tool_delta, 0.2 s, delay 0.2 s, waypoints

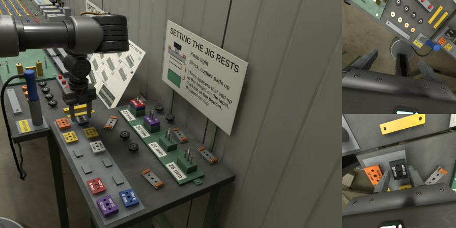R -280 649 958, 0 100 0, 84 0 54, 51. L -631 334 1094, 0 100 0, 79 0 -61, 110. Base. Camera 683, 5 53 84, 100 -10 0

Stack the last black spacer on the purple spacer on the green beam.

R500500510500500500500 L500501500
